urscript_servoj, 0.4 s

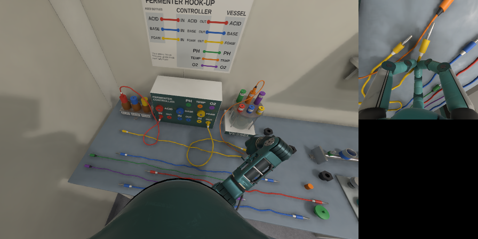R joints 56 24 101 28 -96 139, 370 -352 36, -3 -4 -100, -99 10 2, 1, tips 0 -13 150, 6 3 148, -6 3 147. Torso joints 657. Base. Camera 105 -1 695, 61 -1 -79, -1 -100 0
servoj([0.9772, 0.4223, 1.7709, 0.4803, -1.6823, 2.4296])
rq_move(253)
set_thumb([0.000, -0.013, 0.150])
set_index([0.006, 0.003, 0.148])
set_middle([-0.006, 0.003, 0.147])
set_torso([0.657])
set_base([0.000, 0.000, 0.0000])

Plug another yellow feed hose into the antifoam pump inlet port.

servoj([0.9769, 0.4583, 1.8099, 0.4848, -1.7502, 2.4647])
rq_move(255)
set_thumb([0.000, 0.003, 0.141])
set_index([-0.010, -0.006, 0.135])
set_middle([0.009, -0.006, 0.136])
set_base([0.000, 0.000, 0.0004])
